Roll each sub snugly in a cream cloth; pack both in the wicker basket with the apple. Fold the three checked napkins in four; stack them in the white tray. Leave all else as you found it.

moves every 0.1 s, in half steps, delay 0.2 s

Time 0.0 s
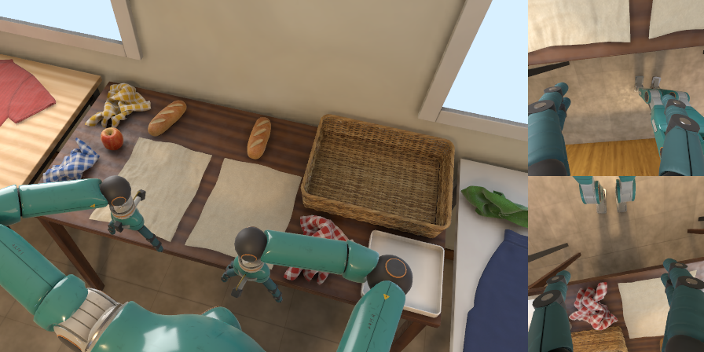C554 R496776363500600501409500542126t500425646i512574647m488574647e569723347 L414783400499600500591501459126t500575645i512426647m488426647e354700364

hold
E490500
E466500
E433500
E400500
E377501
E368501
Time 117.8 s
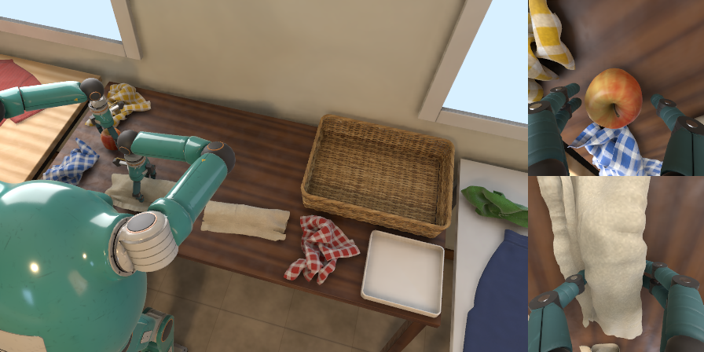C554 R405814464500600500520500598066t500455646i512538647m488537647e472739435 L366811515500600500567500425100t500559646i512442646m488442647e307735473

Rt500501500i500495500m500500499
Rt500501500i500495500
Rt500501500i500494499m500501500
hold
Rt500501500
Rt500501500
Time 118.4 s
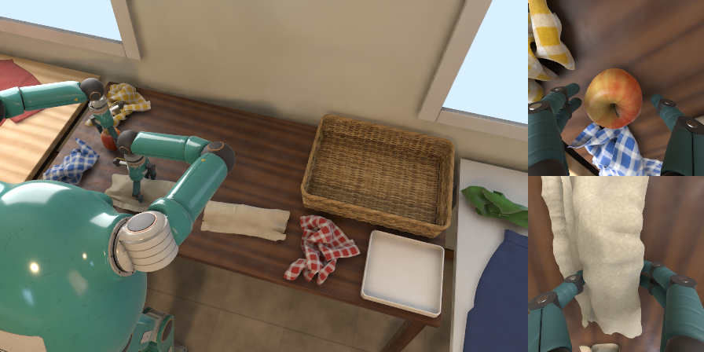C554 R405814464500600500520500598066t500453645i512536647m488536646e472739435 L366812515500600500567500425100t500559646i512442646m488442647e307735473

Ri500495500
hold
Rt500504500i500498500m500498500
Rt500507500i500496499m500496499
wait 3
Lt500495499i500506500m500504499
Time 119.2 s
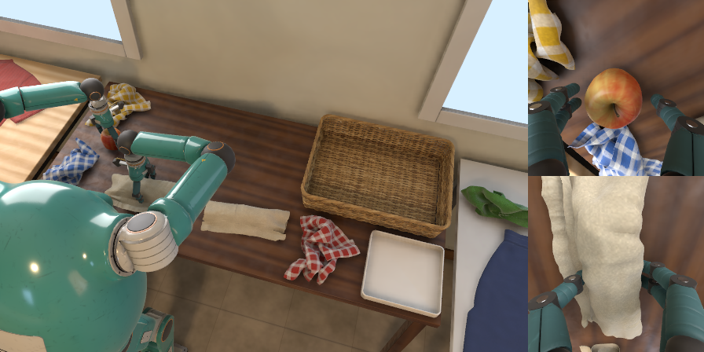C554 R405814464500600500520500598066t500452645i512535647m488535646e472739435 L366811515500600500567500425100t500559646i512442646m488442647e307735473

hold
Lt500495500m500504500
Li500506500m500506500
Li500506500m500506500
Lt500498500i500506500
Lt500497499i500506500m500506500
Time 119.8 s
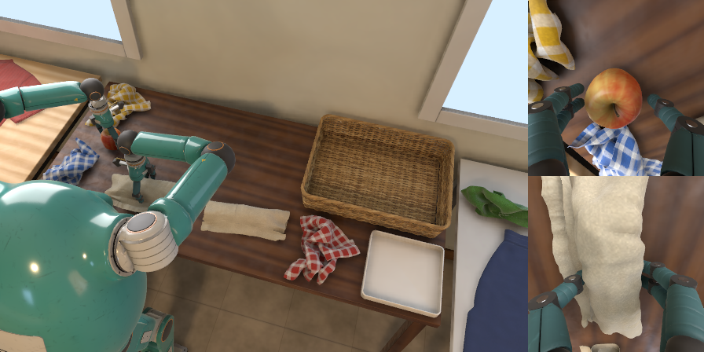C554 R405814464500600500520500598066t500452645i512535647m488535646e472739435 L366811515500600500567500425088t500554646i512449646m488448646e307735473

Lt500496499i500506500m500506500
Lt500496500i500506500m500506500
Lt500496500i500505500m500505500
Lt500496500i500500501m500505500
Lt500496500i500499500m500505500
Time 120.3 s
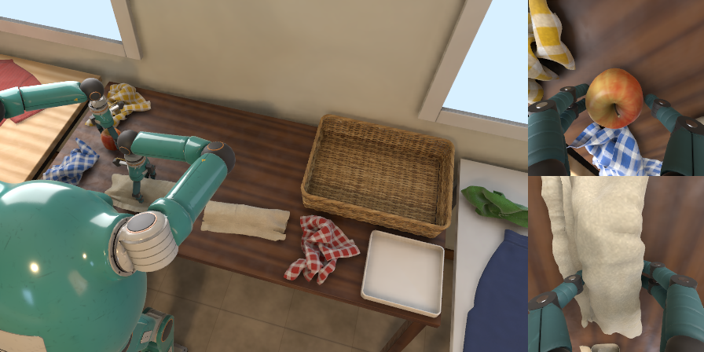C554 R405814464500600500520500598066t500452645i512535647m488535646e472739435 L366811515500600500567500425076t500549645i512457646m488456646e307735473

Lt500496500m500505500
Lt500495501i500499500m500500501
Lt500499500i500501500m500501500
Lt500496500i500504500m500503500
Lt500494499i500506499m500508499
Lt500491499i500507499m500509499
Li500506500
Lt500490499i500507500m500510499
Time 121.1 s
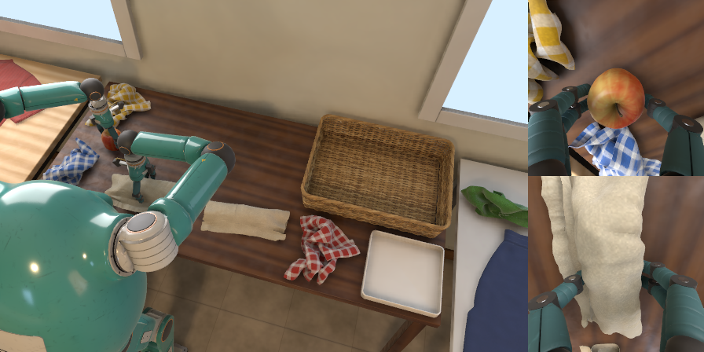C554 R405814464500600500520500598066t500452645i512535647m488535646e472739435 L366812515500600500567500425067t500543645i512459646m488460646e307735473

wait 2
R500498500 L500494500
R500494500 L500488500
R500488502 L500478500
R500482502 L500472500
R500478500t500505500m500497500e503480504 L500468498
R500474500500502500500t500505500i500495500 L500466498
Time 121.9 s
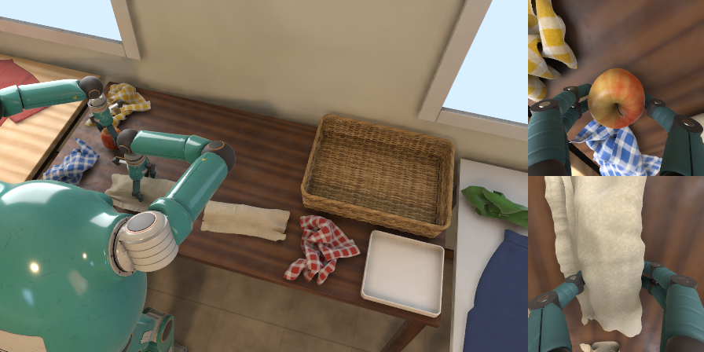C554 R405813464500600500520500598064t500454645i512535647m488535646e472739435 L366809515500600500567500425066t500543645i512460646m488461646e307734473

R500470500 L498464498
R500468498 L499466496
R502464500500502500500 L499466494
R504460501500504500500i500495499 L498462490
R507456505500504500500 L499460484
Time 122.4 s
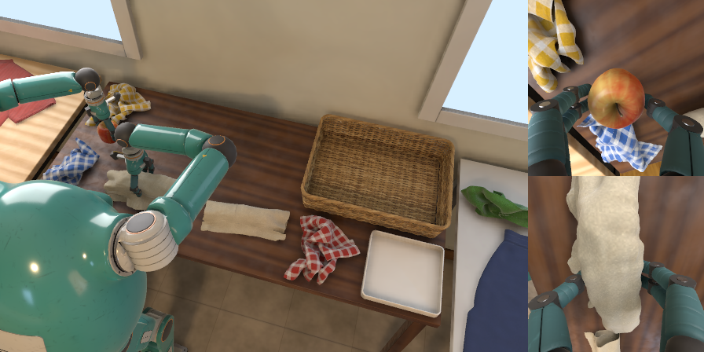C554 R405805464500600500520500598063t500454645i512534647m488535646e473734436 L366800514500600500567500425066t500543645i512460646m488461646e305730473

R511452506500504500500 L499460476
R518446509500504498500m500497500 L496460468
R522442510500504498500 L497458464
R525436511500504500500 L498456458
R527434513500506500500 L499456453
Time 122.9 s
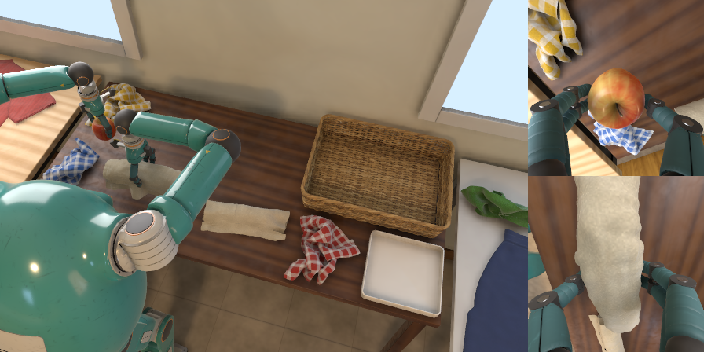C554 R408792466500600500524500597063t500454645i512534647m488535646e476727436 L365789508500600500567500425066t500543645i512460647m488461646e301724473

R523444512 L498464460
R516458509e509470496 L497474472
R509478504498502500500 L499486486
R502492502
R500500500500500500500 L500498498
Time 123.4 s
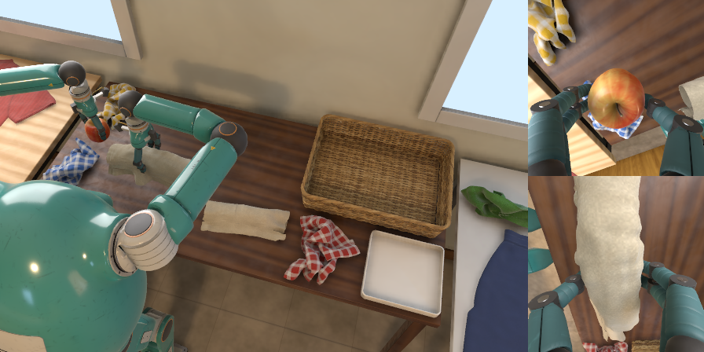C554 R414777468500600500527500596063t500454645i512534647m488535647e480718435 L365780498500600500567500425066t500543645i512460647m488461646e296719471

R500500500 L500498500
L500498500
hold
hold
hold
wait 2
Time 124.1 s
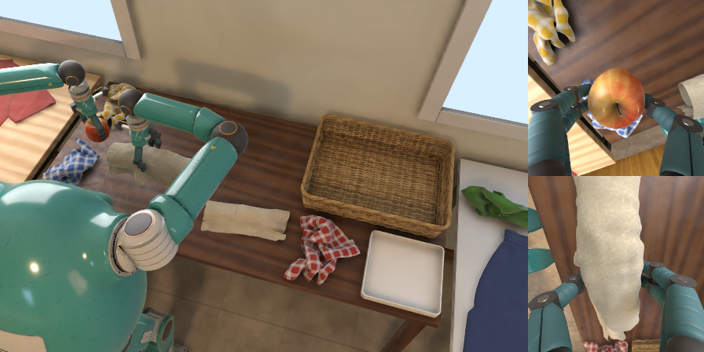C554 R414777468500600500527500596063t500454645i512534647m488535647e481718434 L365780498500600500567500425066t500543645i512460647m488461646e296719471

B500498500
B500495500
B501492500
B501490500
B501488500
B501486500
B502483500
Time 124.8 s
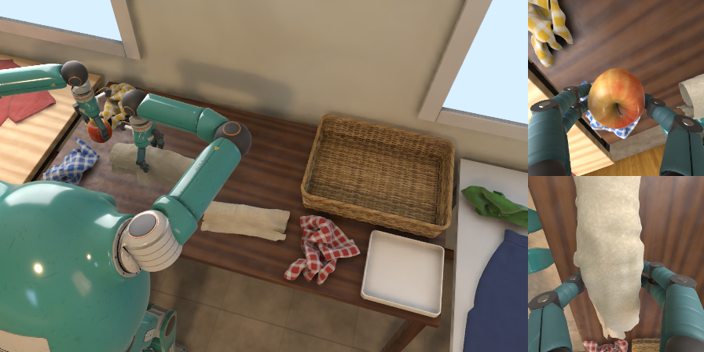C554 R417777468500600500527500596063t500454645i512534647m488535647e484718434 L368780497500600500567500425066t500543645i512460647m488461646e299719470

B502480500
B502478500
B502476500
B502475500
B502473500
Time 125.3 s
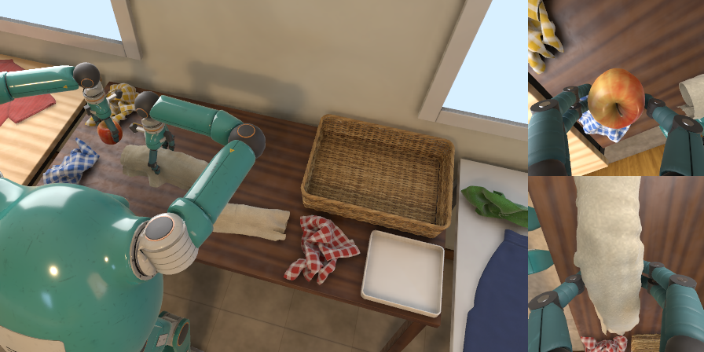C554 R426777466500600500527500596063t500454645i512534647m488535647e493718432 L377780496500600500567500425066t500543645i512460647m488461646e308719468

B502471500
B503469500
B503467500
B503465500
B503464500
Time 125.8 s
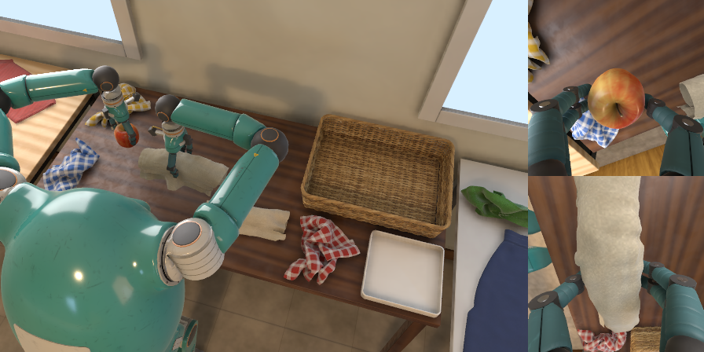C554 R441777463500600500527500596063t500454645i512534647m488535647e508718429 L392780492500600500567500425066t500543645i512460647m488461646e323719465

B503463500
B503462500
B504462500
B504461500
B503460500
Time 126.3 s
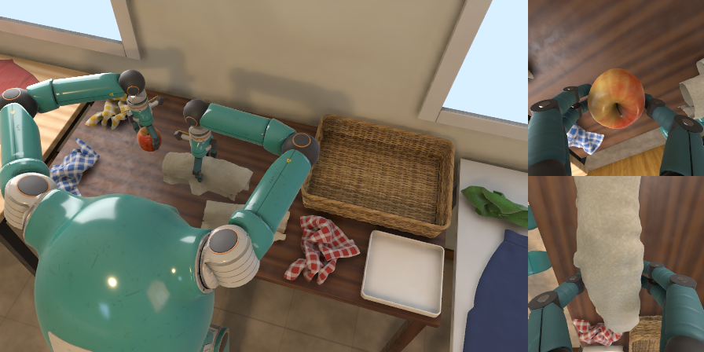C554 R458777460500600500527500596063t500454645i512534647m488535647e527718425 L409780489500600500567500425066t500543645i512460647m488461646e342719462

B503459500
B504459500
B504460500
B503460500
Rt500501500i500499500m500495500 B503460500
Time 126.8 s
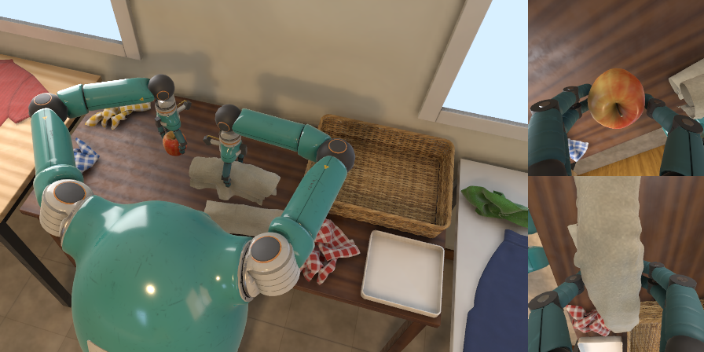C554 R482777455500600500527500596063t500454645i512534647m488535647e548718421 L433780484500600500567500425066t500543645i512460647m488461646e363719458

B504460500
B504460500
Rt500501500m500495500 B503461500
Rt500499500i500501500m500495500 B503462500
Rm500495500 B503464500
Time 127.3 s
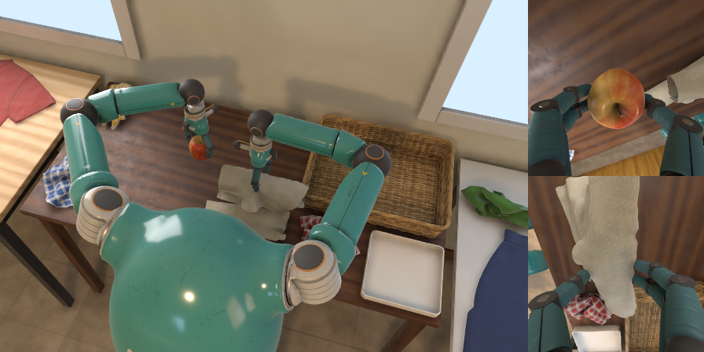C554 R503777451500600500527500596060t500455645i512534647m488531647e569717417 L454780480500600500567500425066t500543645i512460647m488461646e384719453

Rm500495500 B503465500
Rm500495500 B503466500
Rm500495500 B500503500
Rm500495500
Rm500495500
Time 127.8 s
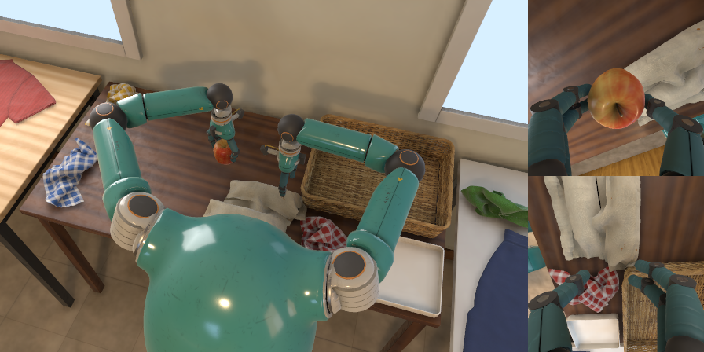C554 R520777447500600500527500596058t500454645i512534647m488525647e589718413 L471780477500600500567500425066t500543645i512460647m488461646e404719450

Rm500495500
Rm500495500
Rm500495500
Rm500495500
Rm500495500
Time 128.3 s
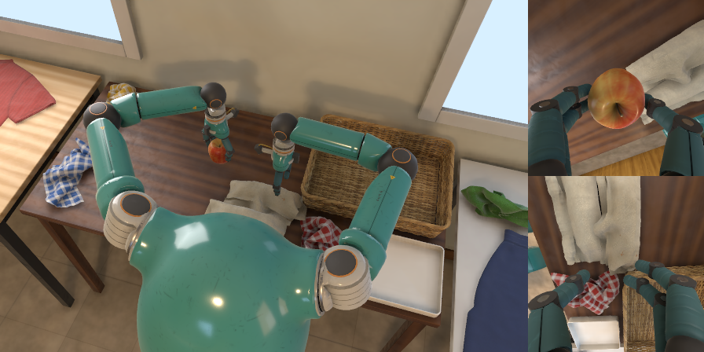C554 R518777448500600500528500596055t500454645i512534647m488517647e584717414 L469780477500600500567500425066t500543645i512460647m488461646e399719450

Rm500495500
Rm500495500
Rm500495500
Rm500495500
Rt500501500i500499500m500499500 L496500501
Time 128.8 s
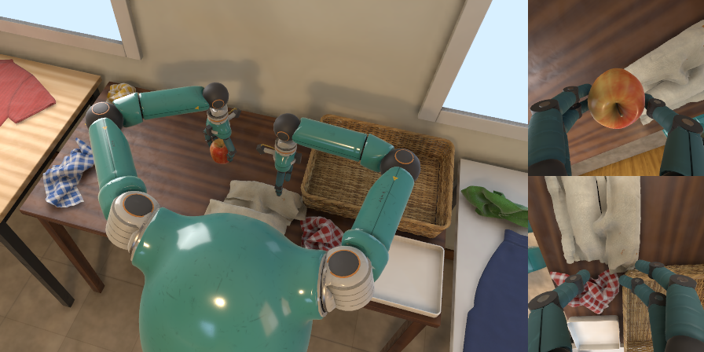C554 R518777448500600500527500596051t500454645i512534647m488510647e584718414 L469780477500600500567500425066t500543645i512460647m488461646e399719450

Rt500505500i500496500m500498499
Rt500506500m500498499
Ri500496500m500497499
Rt500505500i500496499m500496499
Rt500502500i500498500m500500501
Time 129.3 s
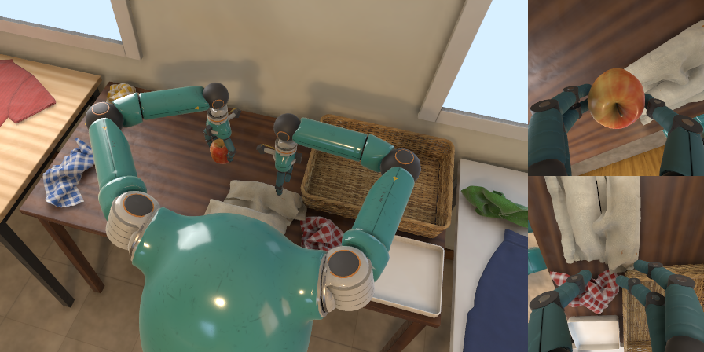C554 R518777448500600500527500596045t500457645i512532647m488506646e584718414 L469780477500600500567500425066t500543645i512460647m488461646e399719450

Rt500505500i500495500m500500501
Rt500505500
Rt500505500i500495500
Rt500505500i500495500
Rt500505500i500495500
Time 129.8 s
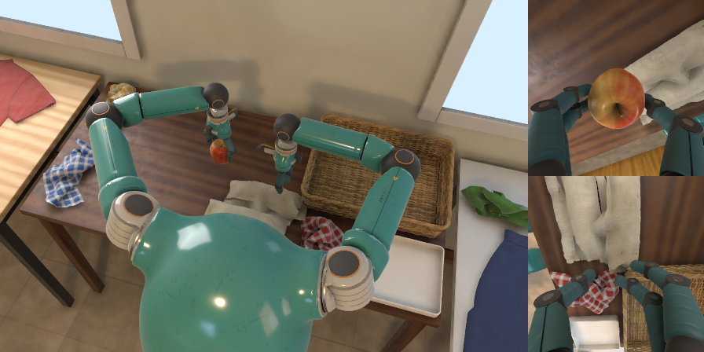C554 R518777448500600500527500596037t500462646i512528647m488505647e584718414 L469780477500600500567500425066t500543645i512460647m488461646e399719450

Rt500505500i500495500
Rt500505500i500495500
Rt500505500i500495500
Rt500505500i500495500
Rt500505500i500495500
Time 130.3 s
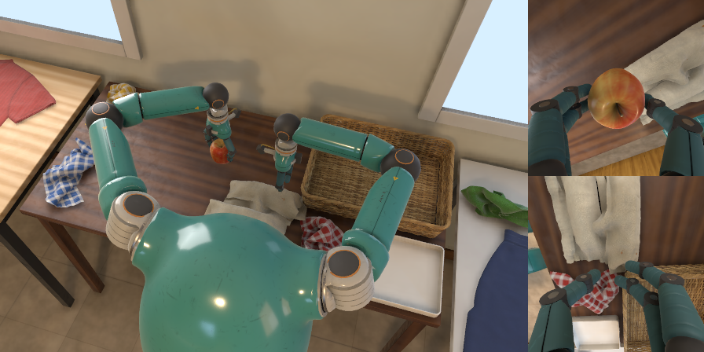C554 R518777448500600500527500596026t500470646i512521647m488505647e584718414 L469780478500600500567500425066t500543645i512460647m488461646e399719450

Rt500505500i500495500
Rt500505500i500495500
Rt500505500i500495500
Rt500505500i500495500
Rt500505500i500495500
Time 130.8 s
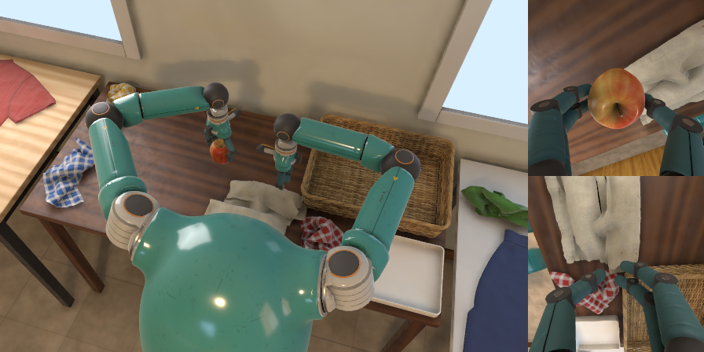C554 R518777448500600500527500596014t500478646i512513647m488505647e584718414 L469780478500600500567500425066t500543645i512460647m488461646e399719450

Rt500505500i500495500
Rt500505500i500495500
Rt500502500i500505500m500508500
R498500500t500492500i500515500m500517500 L496498501
R496500503t500483500i500522500m500522500 L488498502
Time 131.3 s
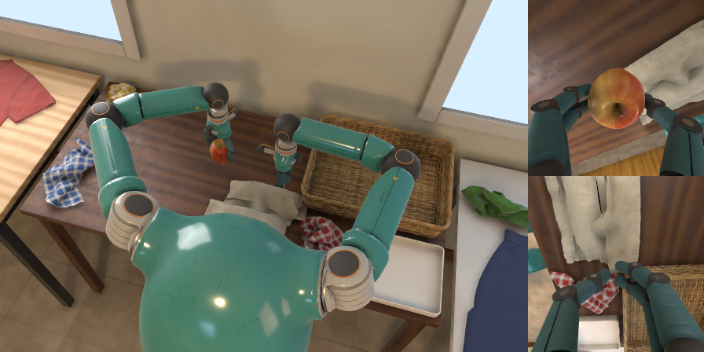C554 R518777448500600500527500596003t500485646i512506647m488505647e584718414 L469780478500600500567500425066t500543645i512460647m488461646e399719450

R495500505t500476500i500525500m500525500 L480498502
R493502507t500473500i500529500m500530500 L472500503
R491502508t500472500i500530500m500531500 L470500504
R491502508500498500500 L470500504
R491504508t500489499i500513499 L472498503
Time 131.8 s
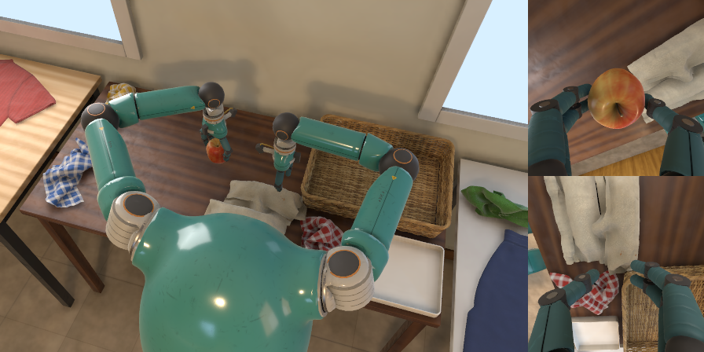C554 R517777449500600500527500596052t500463646i512532647m488532647e583718415 L465780478500600500567500425066t500543645i512460647m488461646e396718449

R491506508 L474498503
R493506507 L474498505
R493506507 L476500505
R493506507 L478500502
R491506508 L480498502
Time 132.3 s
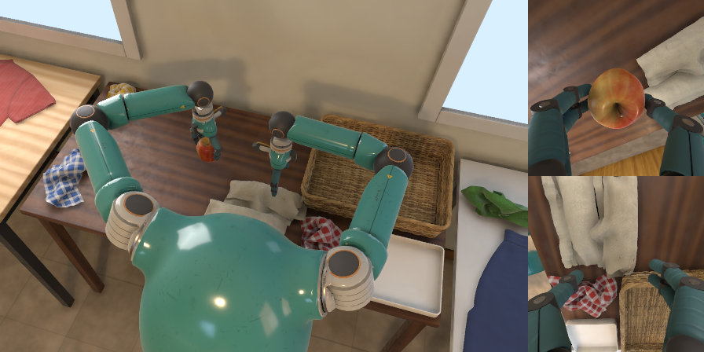C554 R514779451500600500527500596093t500444645i512555647m488555647e580718416 L457780479500600500567500425066t500543645i512460647m488461646e390717446

R491506508 L482498502
R493508507500498500500 L484498503
R493508507 L488498502
R493508507 L490498502
R491508506 L492500502500498502500
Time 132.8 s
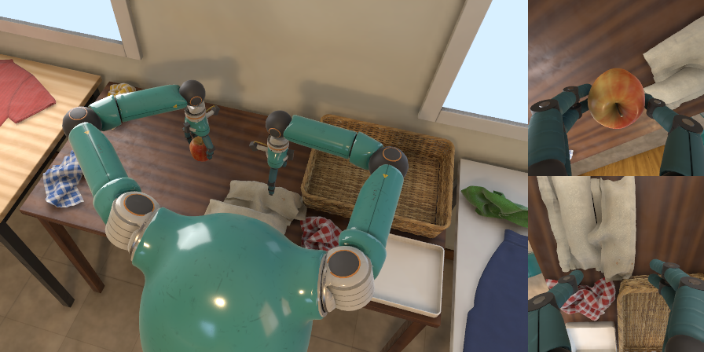C554 R512780453500600500526500597093t500444645i512555647m488555647e578720417 L452780480500600500567500425066t500543645i512460647m488461646e387717444

R491508506
R493508507 L498498500
R493510507
R493512507
R493514507
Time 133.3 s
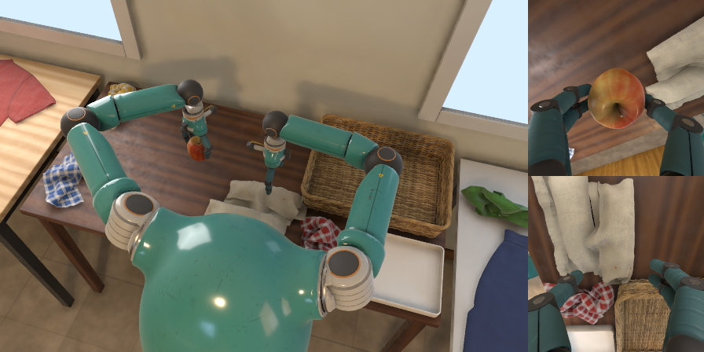C554 R510782455500600500526500597094t500444645i512555647m488555647e575721418 L450780480499600500567501426066t500543645i512460647m488461646e386716443

R493516507
R493516505
R493516505
R491518506
R493520507
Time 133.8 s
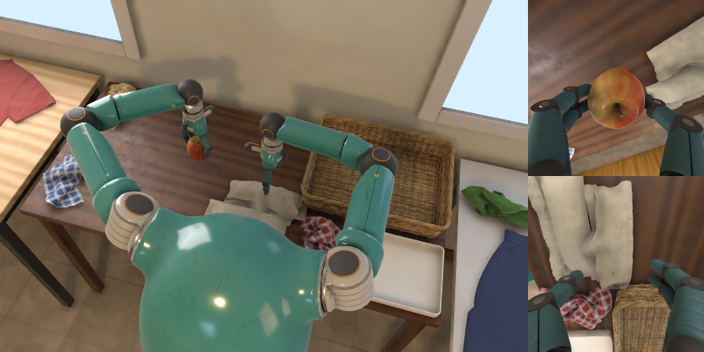C554 R509786457500600500526500597094t500444645i512555647m488555647e573723419 L450780480499600500567501426066t500543645i512460647m488461646e386716443

R493520507
R493522505
R493522505
R493518505
R495514505
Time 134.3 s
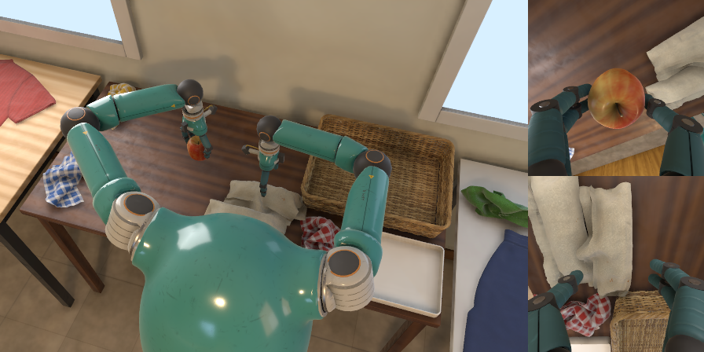C554 R506792459500600500526500597094t500444645i512555647m488555647e570726420 L450780480499600500567501426066t500543645i512460647m488461646e386716443

R498508502
hold
hold
hold
hold
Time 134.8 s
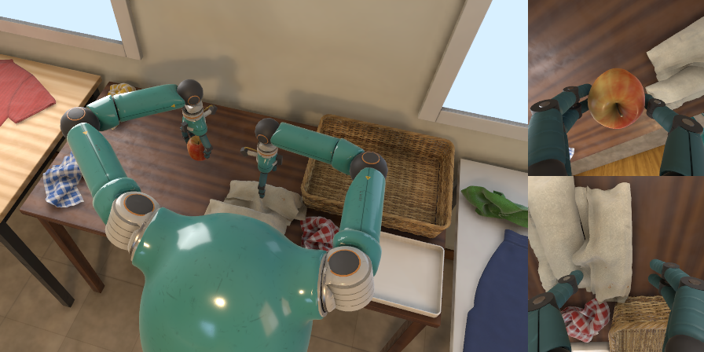C554 R505795460500600500526500597094t500444645i512555647m488555647e568728420 L450780480499600500567501426066t500543645i512460647m488461646e386716443

R498500500
L498500500
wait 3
R500508500
R500520502
R499534504
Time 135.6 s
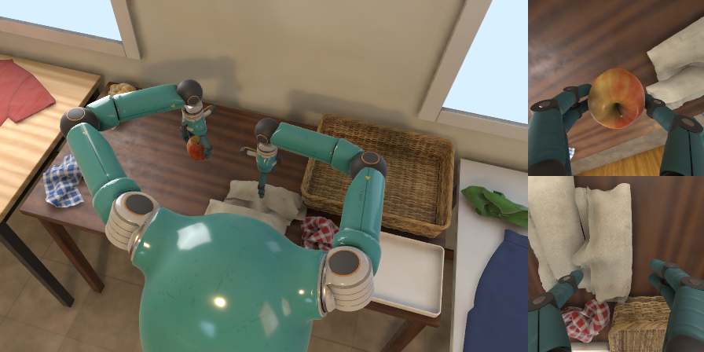C554 R505795460500600500526500597094t500444645i512555647m488555647e568728420 L450780480499600500567501426066t500543645i512460647m488461646e386716443

R499540506
R499540504e492516500
R498536502
R500534500
R500532500
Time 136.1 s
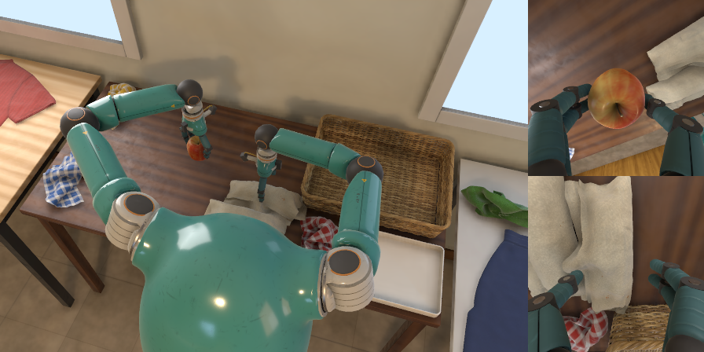C554 R505802461500600500526500597094t500444645i512555647m488555647e566733420 L450780480499600500567501426066t500543645i512460647m488461646e386716443

R500530500
R500526500
R500524498
R500522498
R500516500
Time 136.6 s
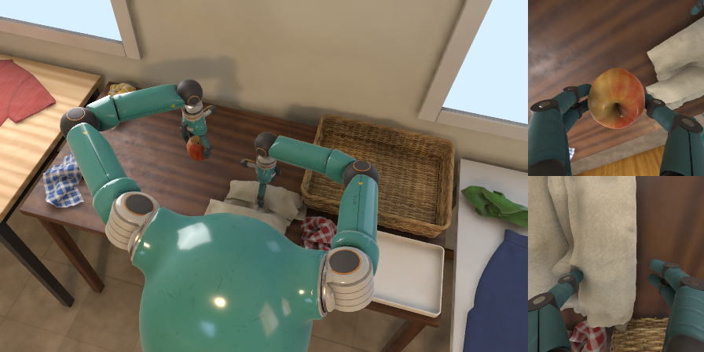C554 R505812461500600500526500597094t500444645i512555647m488555647e565737419 L450780480499600500567501426066t500543645i512460647m488461646e386716443

R500510500
hold
hold
hold
Rt500509500i500495500m500496500
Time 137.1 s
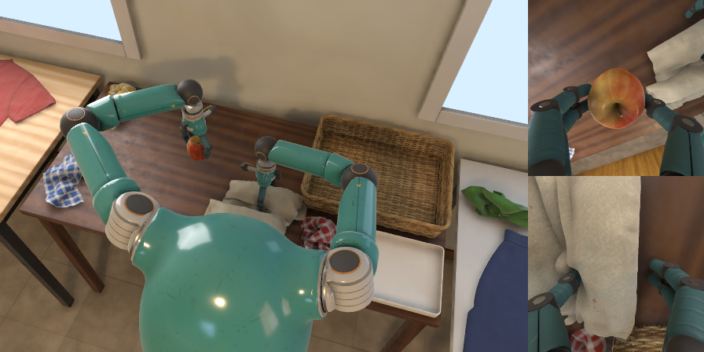C554 R505815461500600500526500597094t500444645i512555647m488555647e564739419 L450780480499600500567501426066t500543645i512460647m488461646e386716443

hold
Rt500507500i500495500m500496500
Rt500501500i500495500m500496500
Ri500495500m500496500
Ri500495500m500496500
Rt500502500i500495500m500496500
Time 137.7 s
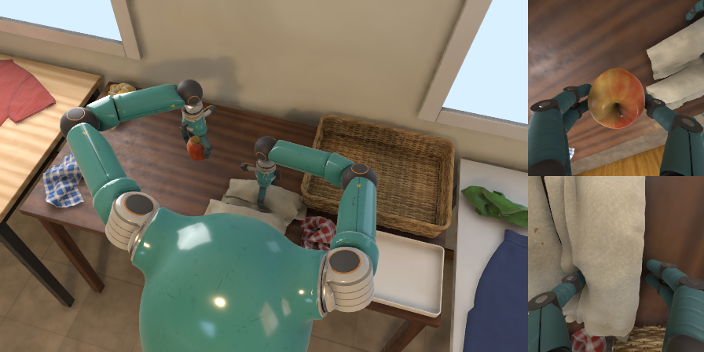C554 R505815461500600500526500597082t500451645i512550646m488551647e564739419 L450780480499600500567501426066t500543645i512460647m488461646e386716443

Rt500503500i500495500m500495500
Rt500504500i500495500m500495500
Ri500495500m500495500
Rt500503500i500495500m500495500
Rt500503500i500495500m500495500
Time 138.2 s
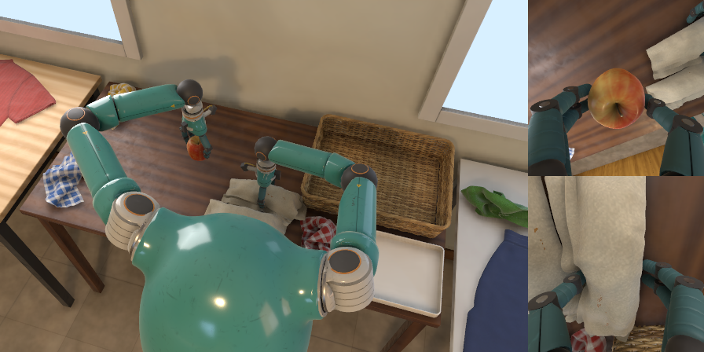C554 R505815461500600500526500597074t500453645i512542646m488545647e564739419 L450780480499600500567501426066t500543645i512460647m488461646e386716443

Rt500505500i500495500m500495500
Rt500505500i500495500m500495500
Rt500505500i500495500m500495500
Rt500501500m500495500
Ri500495500
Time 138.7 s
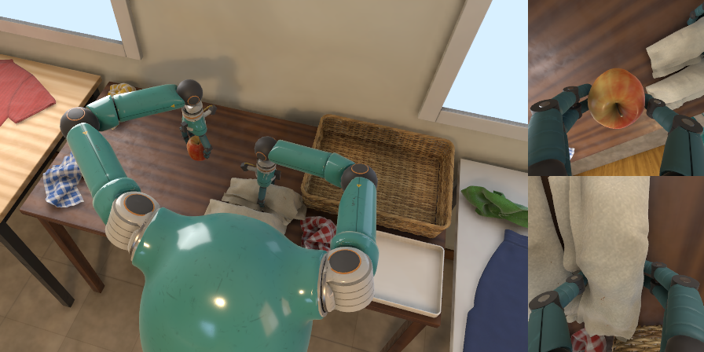C554 R505815461500600500526500597065t500456645i512537647m488539647e564739419 L450780480499600500567501426066t500543645i512460647m488461646e386716443

Rt500501500m500495500
Rt500501500i500495500m500495500
Rt500501500i500495500m500495500
Rt500501500i500495500m500494500
Rt500501500i500494499
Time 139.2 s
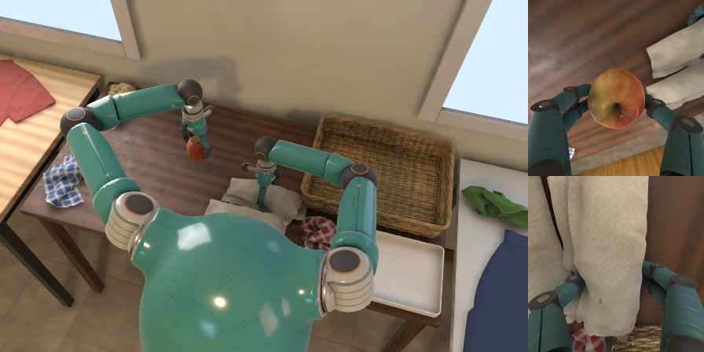C554 R505815461500600500526500597065t500454645i512535647m488536647e564739419 L450780480499600500567501426066t500543645i512460647m488461646e386716443

Rt500501500m500494499
Ri500494499m500494499
Rt500502500m500494499
Ri500495500
Ri500495500
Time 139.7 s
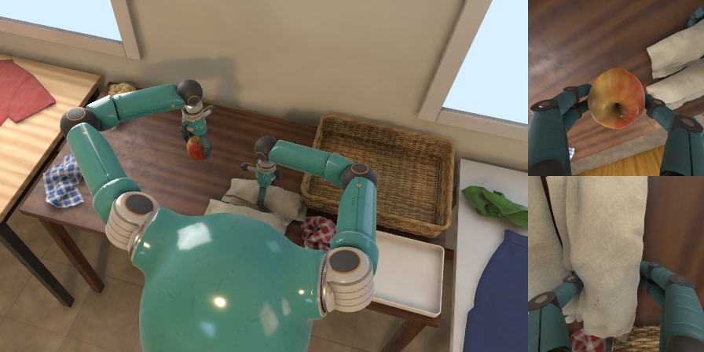C554 R505815461500600500526500597065t500451645i512532647m488533647e564739419 L450780480499600500567501426066t500543645i512460647m488461646e386716443

Ri500495500m500494500
Ri500494500
Rt500503500
Ri500493499m500494499
Ri500493499m500493499
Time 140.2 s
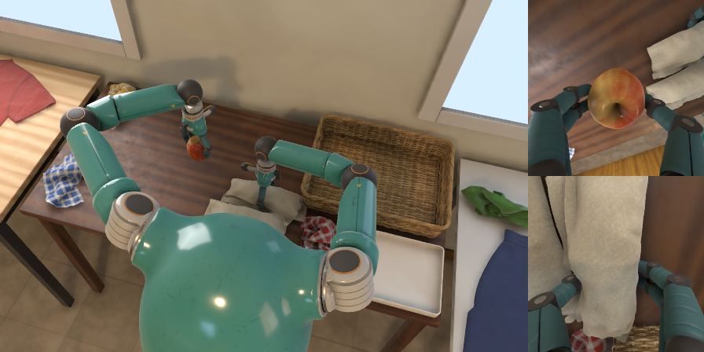C554 R505815461500600500526500597065t500449645i512531648m488531647e564739419 L450780480499600500567501426066t500543645i512460647m488461646e386716443

Ri500493499
Ri500498499
Rt500504501
Ri500497499m500498499
Rt500508501i500494499m500496499
Rt500512500i500492498m500493498
